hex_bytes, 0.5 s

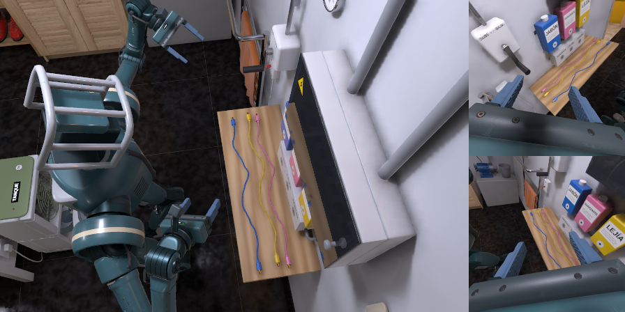R -80 886 310, 33 49 81, 92 -36 -16, 77. L -133 876 845, 78 51 -37, -60 44 -67, 81. Base. Camera 1289, 1 89 45, 100 -1 0

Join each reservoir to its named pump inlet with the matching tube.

46F8F4A4395E41465FA9D52B9AACFF66E484A07AD1800800800
